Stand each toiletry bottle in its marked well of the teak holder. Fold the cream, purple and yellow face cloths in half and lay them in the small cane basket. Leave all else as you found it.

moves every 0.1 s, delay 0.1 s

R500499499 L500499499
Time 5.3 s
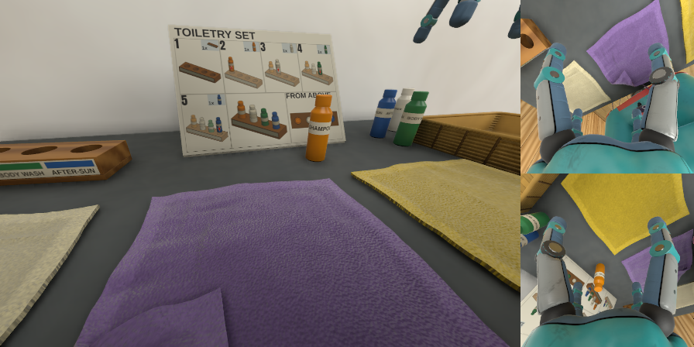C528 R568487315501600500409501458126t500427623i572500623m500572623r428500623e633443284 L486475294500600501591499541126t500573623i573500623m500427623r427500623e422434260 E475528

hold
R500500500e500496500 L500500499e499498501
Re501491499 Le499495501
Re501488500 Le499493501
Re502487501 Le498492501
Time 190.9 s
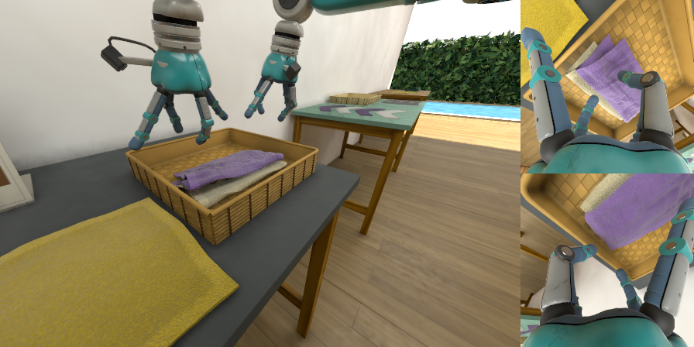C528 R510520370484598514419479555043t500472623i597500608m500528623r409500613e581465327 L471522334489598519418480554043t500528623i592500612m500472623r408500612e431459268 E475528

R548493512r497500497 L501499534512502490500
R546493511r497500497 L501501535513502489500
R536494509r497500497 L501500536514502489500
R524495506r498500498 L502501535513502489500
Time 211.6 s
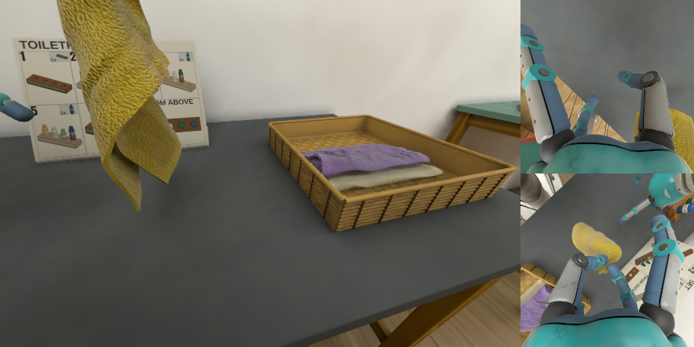C532 R471477302460591490465495593001t500493621i575500622m500507620r419500620e559448284 L419511289486599496464498593043t500528623i596500609m500472623r404500609e365438257 E510532

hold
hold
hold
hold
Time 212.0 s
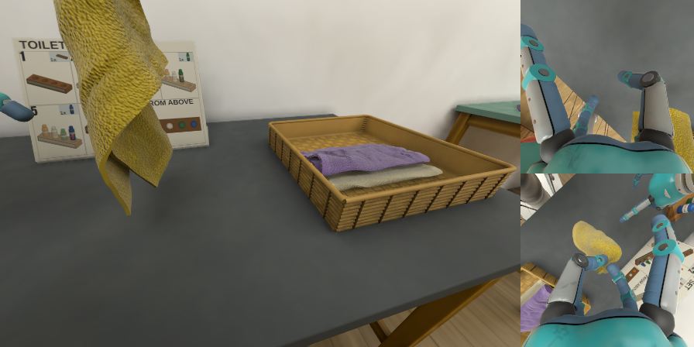C532 R471477302460591490465495593001t500493621i575500622m500507620r419500620e559448284 L419511289486599496464498593043t500528623i596500609m500472623r404500609e365438257 E510532

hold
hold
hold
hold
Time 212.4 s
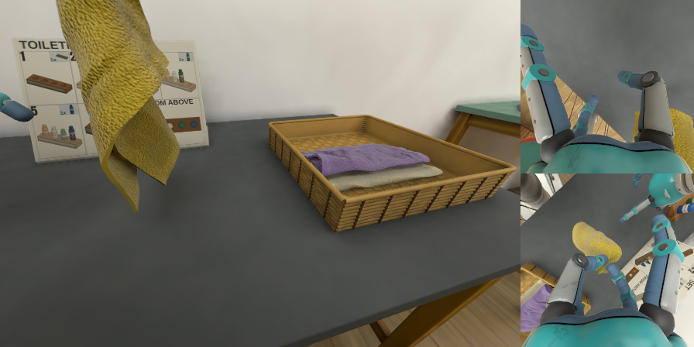C532 R471477302460591490465495593001t500493621i575500622m500507620r419500620e559448284 L419511289486599496464498593043t500528623i596500609m500472623r404500609e365438257 E510532

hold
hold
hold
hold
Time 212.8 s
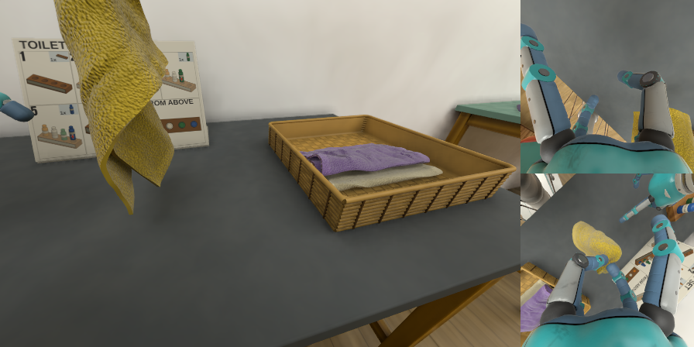C532 R471477302460591490465495593001t500493621i575500622m500507620r419500620e559448284 L419511289486599496464498593043t500528623i596500609m500472623r404500609e365438257 E510532

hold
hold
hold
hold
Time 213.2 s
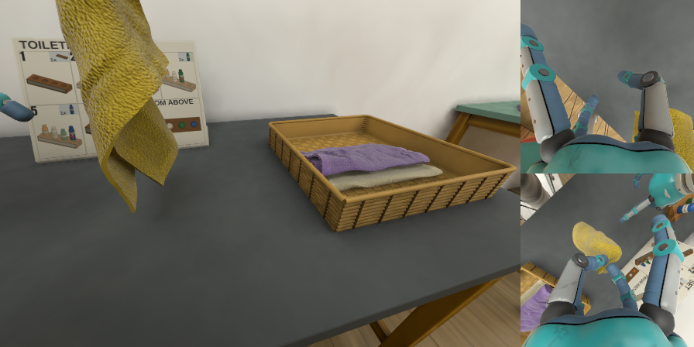C532 R471477302460591490465495593001t500493621i575500622m500507620r419500620e559448284 L419511289486599496464498593043t500528623i596500609m500472623r404500609e365438257 E510532

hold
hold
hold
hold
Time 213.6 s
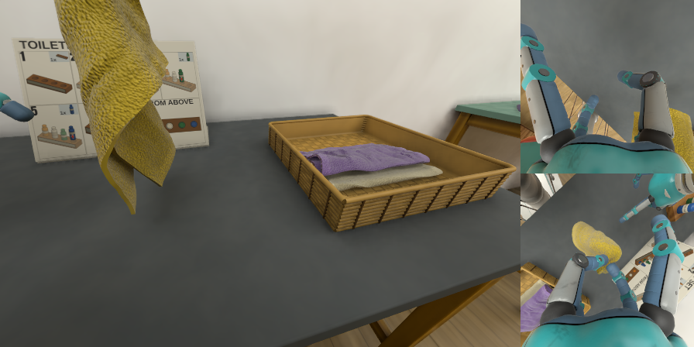C532 R471477302460591490465495593001t500493621i575500622m500507620r418500620e559448284 L419511289486599496464498593043t500528623i596500609m500472623r404500609e365438257 E510532

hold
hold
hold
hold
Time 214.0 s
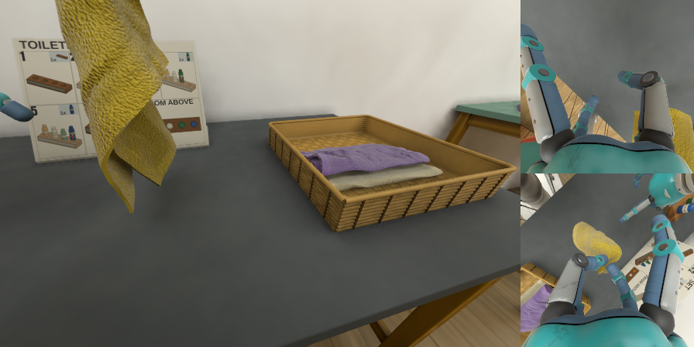C532 R471477302460591490465495593001t500493621i575500622m500507620r418500620e559448284 L419511289486599496464498593043t500528623i596500609m500472623r404500609e365438257 E510532

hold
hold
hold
R498499499501497501500
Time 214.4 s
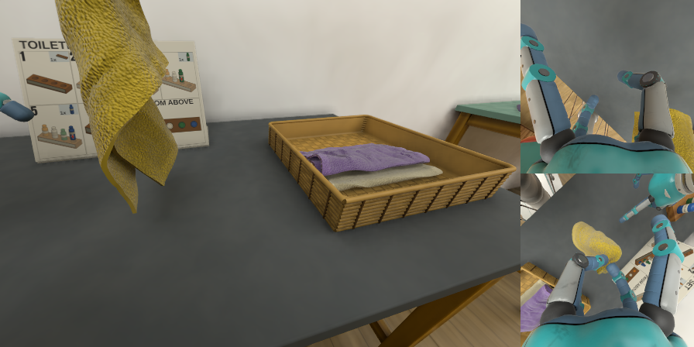C532 R471477302460591490465495593001t500493621i575500622m500507620r418500620e559448284 L419511289486599496464498593043t500528623i596500609m500472623r404500609e365438257 E510532

R497500498503493501500
R496501498505489502500
R495501498507487502500
R494502498507485502500
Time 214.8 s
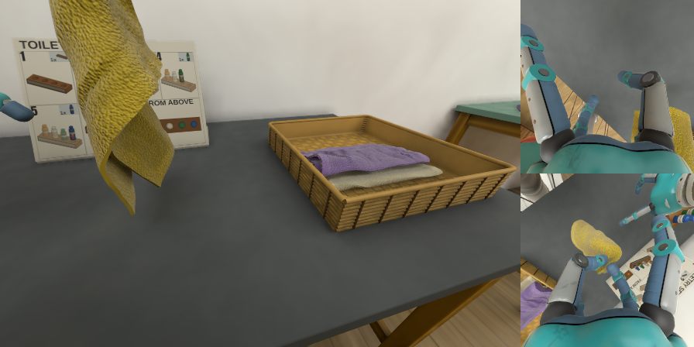C532 R470478302459591490452488587001t500493621i575500622m500507620r418500619e558449284 L419511289486599496464498593043t500528623i596500609m500472623r404500609e365438257 E510532

R493502498508484502500
R494502498508484502500e496499499
R495502498508484502500e497499499
R496502498507484502500m500467467e496503500
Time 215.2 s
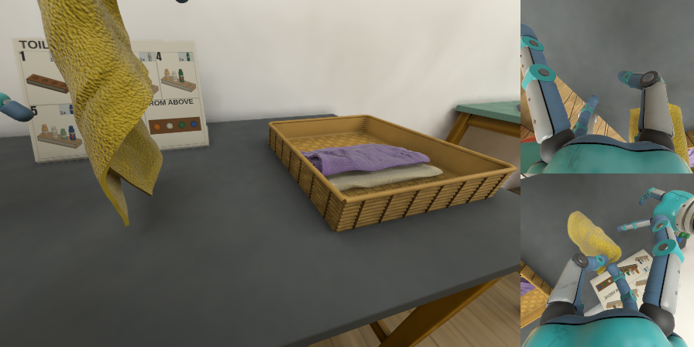C532 R467479301459591490433477570001t500493621i575500622m500507620r418500619e556450283 L419511289486599496464498593043t500528623i596500609m500472623r404500609e365438257 E510532

R496503498507484502500
R497503498508485502500
R499504499507486501500 L501499499
R504512500505491499500 L504499500501500499500
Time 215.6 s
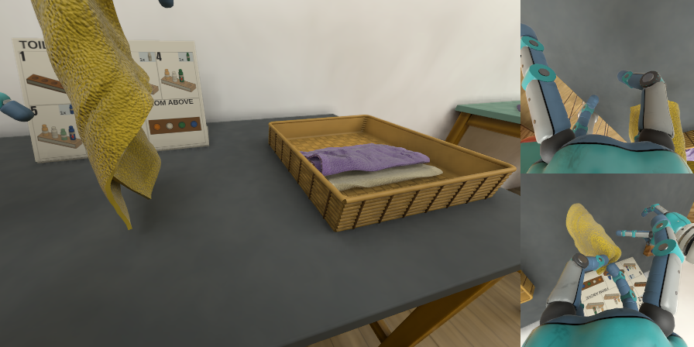C532 R466482301460591490419470550001t500493621i575500622m500507620r418500619e554452284 L419511289486599497464498593043t500528623i596500609m500472623r404500609e365438257 E510532

R510521502503496496500 L507500501501500498500
R516525504502499494500 L508501502500500497500
R519525504502500494500 L509502502500500497500
R520525504501501494500 L512503502501500498500
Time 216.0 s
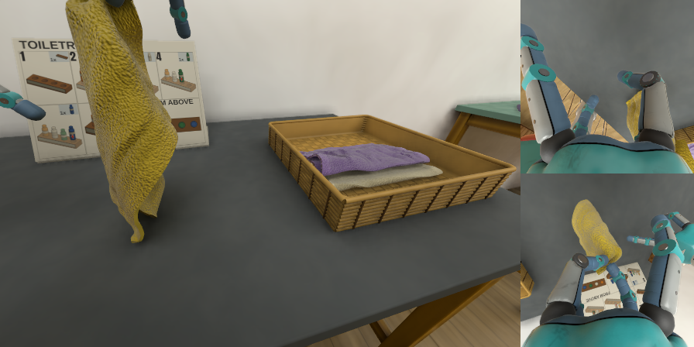C532 R472492302466594492415474546001t500493621i575500622m500507620r418500619e558456285 L423512290490599497464499593043t500528623i596500609m500472623r404500609e367437259 E510532

R521524504501503494500 L514503502501500498500e507498513
R521523505500506494500 L516503503501500497500e506501514
R519521505499508494500 L516504504501500497500
R519520504499509493500 L518505504501500497500
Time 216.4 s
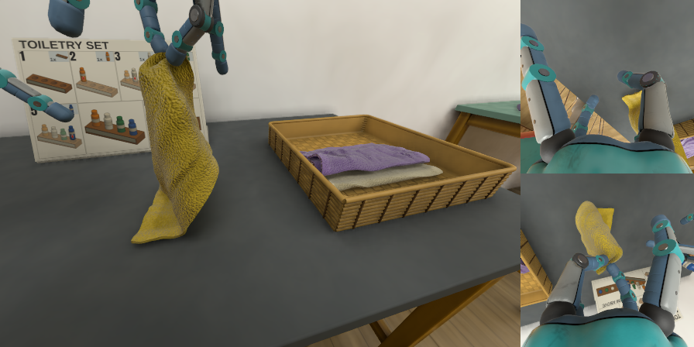C532 R480501304473596494417480551001t500493621i575500622m500507620r418500619e563459286 L429514291493600498464499593043t500528623i596500609m500472623r404500609e369436263 E510532

R521520504499510493500 L520506504501500497500
R521521504499510493500e512502500 L521506505501500497500
R520521504499510493500 L520506505501500497500
R517516504500508495500 L517505503501500497500
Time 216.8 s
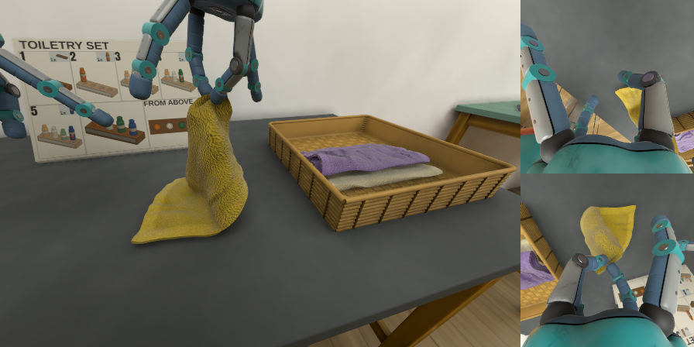C532 R490512307483599496425490565001t500493621i575500622m500507619r417500619e569462286 L438517294498600499464500593043t500528623i596500609m500472623r404500609e377433274 E510532

R513512502500506496500 L513503502
R507506501 L507501502
R502502500500502499500 L502500501500500499500
L500499499
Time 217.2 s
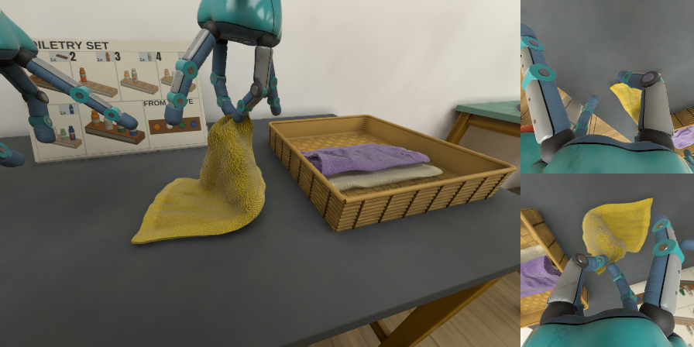C532 R494516308486599497428492569001t500493621i575500622m500507619r417500619e571463287 L442518295500600500464500593043t500528623i596500608m500472623r404500609e380433277 E510532

hold
hold
hold
hold
R502500499500501500500 L501499499500503500500
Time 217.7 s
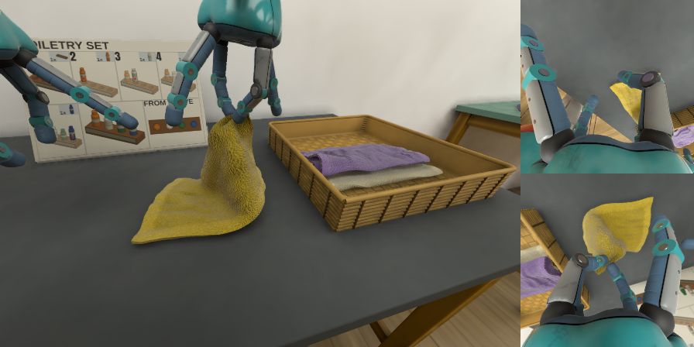C532 R494516308487599497429492570001t500493621i575500622m500507619r417500619e571463287 L442518295500600500464500593043t500528623i596500609m500472623r404500609e380433277 E510532

R503502500500502499500 L503500498500507500500
R504503500500502499500 L505501497500509500500
R503503500500503499500 L505501497500510500500
R504503500500503499500 L505500497501511500500
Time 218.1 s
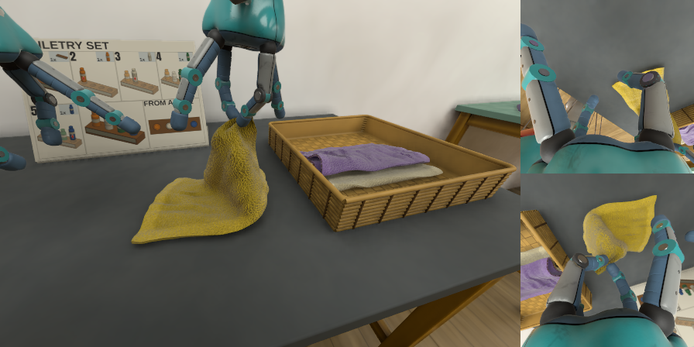C532 R496518308488599498431493572001t500493621i575500622m500507619r417500619e572464287 L444519294500600500476500597043t500528623i596500609m500472623r404500609e381433279 E510532

R504503500500503499500 L505500497501511500500e506497504
R504503500500503499500m500467468 L505501497500511500500e506497505
R504503501499503499500 L504501497500510500500e505497504
R504503501499503498500 L504501497500510500500e505499505
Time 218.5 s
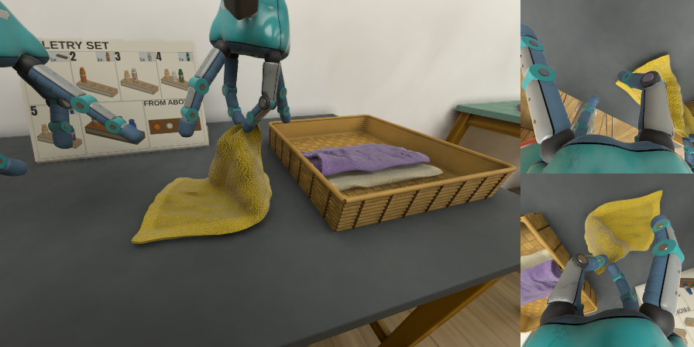C532 R497519309489599498434494575000t500493621i575500622m500507619r417500619e573464287 L446520293500600500492500600043t500528623i596500609m500472623r404500609e383432280 E510532

R504504500500504498500 L505500497500511500500
R503503500501504499500 L505501497500511500500
R504503500500503499500 L505501497500510500500
R504503500500503499500 L505501497500510500500
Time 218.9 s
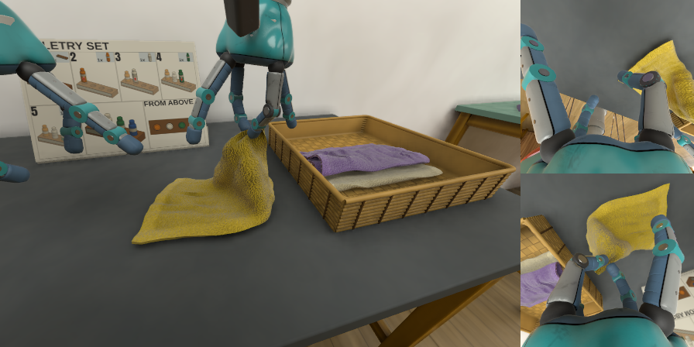C532 R499522309491600498438496578000t500493621i575500622m500507619r417500619e573465287 L448521292500600500508500600043t500528623i596500609m500472623r404500609e386432283 E510532

R504504500500503499500 L505501497500511500500
R504503500500503499500 L505501497500511500500
R504503500500503499500 L505501498500510500500
R503503500500503499500 L505501498500510500500
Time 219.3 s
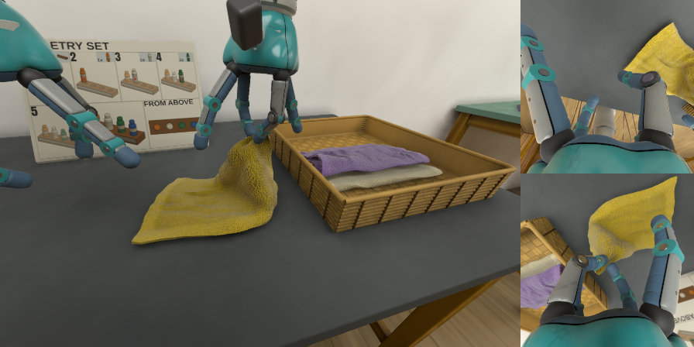C532 R501524309492600499441497581000t500493621i575500622m500507619r417500619e574466287 L450522291500600500524500597043t500528623i596500608m500472623r404500609e388432285 E510532

R503503500500503499500 L505501498500510499500
R503503500500503499500 L505501498500511499500
R504503500500503499500 L505501498500511500500
R504503500500503499500 L506502499500510500500
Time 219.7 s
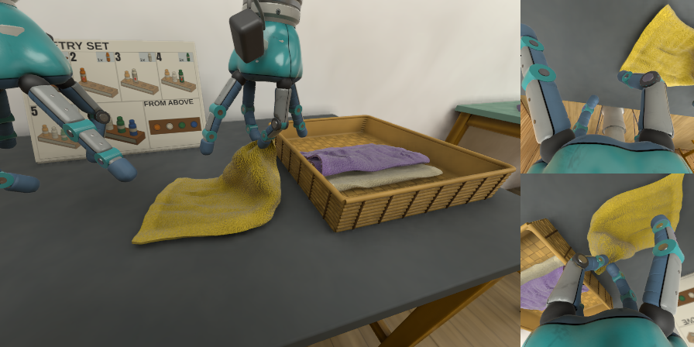C532 R502525310493600499445497583000t500493621i575500622m500507619r417500619e575466287 L452523291500600500538500593043t500528623i596500608m500472623r404500609e390433287 E510532

R504504501500503499500 L506502499500510500500e509497505
R503504501500503499500 L506502499500511500500e509498505
R504503500500503499500 L505502499500511500500e508499505
R504503500500503499500 L505502499500510500500e507502506
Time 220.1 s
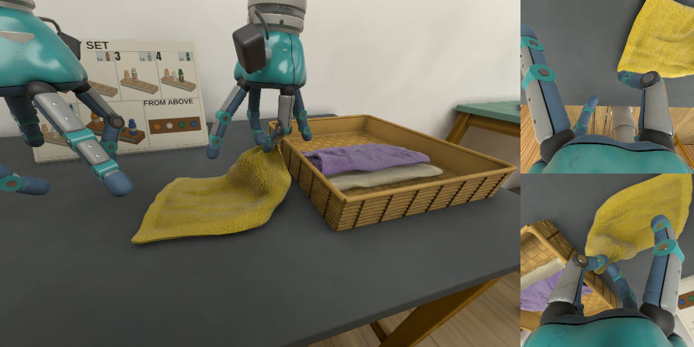C532 R504527310495600499449498586000t500493621i575500622m500507619r417500619e575467287 L455524290500600500554500584043t500528623i596500609m500472623r404500609e394432290 E510532

R504503500500502499500 L506502500500510500500
R504504500500502499500 L506502500500510500500
R503503500500502499500 L506502500500510500500
R503503500500502499500 L507503500500511500500
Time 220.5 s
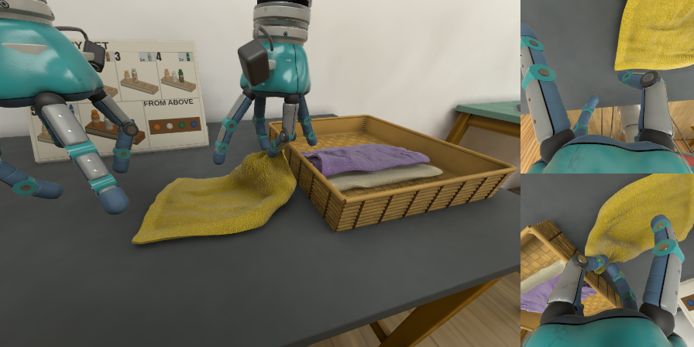C532 R506529311496600499451499587000t500493621i575500622m500507619r417500619e576468286 L458526291500600500564500577043t500528623i596500609m500472623r404500609e396433292 E510532

R504503500500502500500 L507503500500511500500
R504503500500502500500 L506503500501510499500
R504503500500502499500 L506503500501510499500
R503503500501502499500 L506503500500511500500
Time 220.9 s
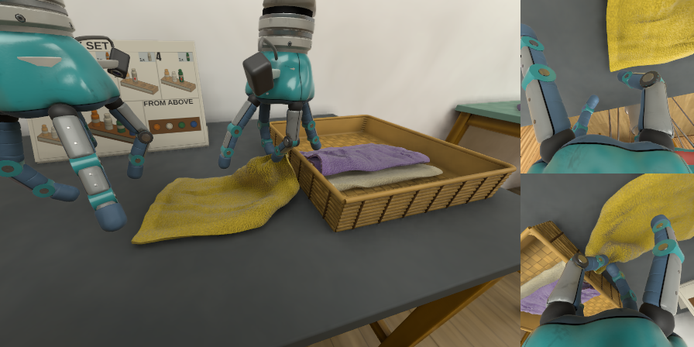C532 R508532311497600499454499589000t500493621i575500622m500507619r417500619e577469286 L461528291500600500577499564043t500528623i596500609m500472623r404500609e400434295 E510532

R503503501501503499500 L507503501500510500500
R504504501 L507503501500510500500
R504504500500502500500 L506503501500511500500e510501505
R504503500500502500500 L506503501500511500500
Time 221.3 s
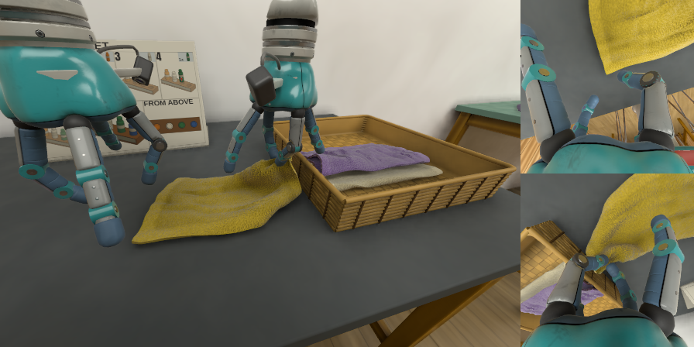C532 R509534312498600500457499590000t500493621i575500622m500507619r417500619e578470286 L464530292500600500586500550043t500528623i596500608m500472623r404500609e404435297 E510532

R504503500500502499500 L507503501500510500500
R503503500500502499500 L507503501500510500500
R503503500500502499500 L507503501500510500500
R504503500500502499500 L507503501500510500500
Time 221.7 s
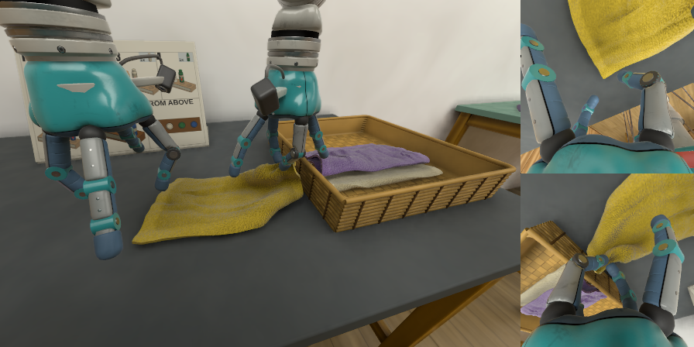C532 R511536312499600500460500591000t500493621i575500622m500507619r417500619e579471286 L467532293500600500593500536043t500528623i596500609m500472623r404500609e408437299 E510532

R504503500500502499500 L507504501500511500500
R503503500500503499500 L507503501500511500500
R503503500 L506503501500510500500
R503503500500502500500 L505503500500509500500
